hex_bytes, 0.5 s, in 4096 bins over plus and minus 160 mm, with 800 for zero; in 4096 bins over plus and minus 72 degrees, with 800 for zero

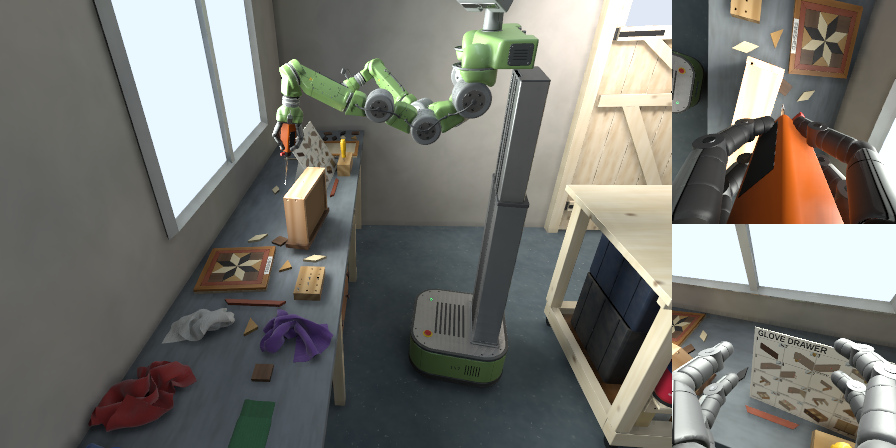R -42 468 1948, -84 52 -15, -18 -1 98, 100, tips 18 -58 147, 18 58 147, -18 58 146, -18 -58 147. L -199 488 1388, -18 98 0, -98 -18 -6, 16, tips 19 16 145, 18 -17 145, -18 -19 146, -18 18 145. Base. Camera 1729, -2 51 86, 100 5 0

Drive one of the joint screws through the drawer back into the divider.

7FB80B7FF8008008003408008008008008008008008008008008008004D365D7078EC81F8F1FCB80080080080080080080D80080080D800800800800800
